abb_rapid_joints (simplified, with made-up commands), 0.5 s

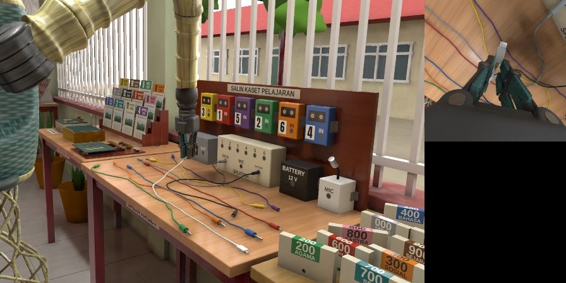R joints 127 10 21 104 -48 -28 33, 748 -109 101, 9 3 -100, 25 -97 -1, 15. Torso joints 690. Base. Camera -325 -1123 425, 76 63 -18, 64 -76 3
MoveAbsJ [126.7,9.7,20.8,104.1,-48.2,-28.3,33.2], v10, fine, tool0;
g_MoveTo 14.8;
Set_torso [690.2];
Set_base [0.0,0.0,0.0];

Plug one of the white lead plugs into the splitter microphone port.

MoveAbsJ [124.6,13.8,13.1,99.3,-44.0,-27.0,41.9], v300, fine, tool0;
g_MoveTo 0.0;
Set_base [0.1,0.0,0.0];
